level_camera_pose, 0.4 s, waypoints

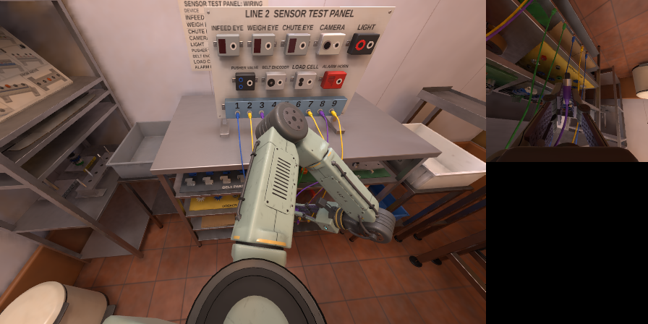R 223 585 314, -53 67 52, -57 17 -81, 13. Base. Head 10 45. Camera 1313, 0 71 71, 100 0 0
R556646328447567552443517419013 B500500500 E500500

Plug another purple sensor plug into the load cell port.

R561619331454576546459528413000
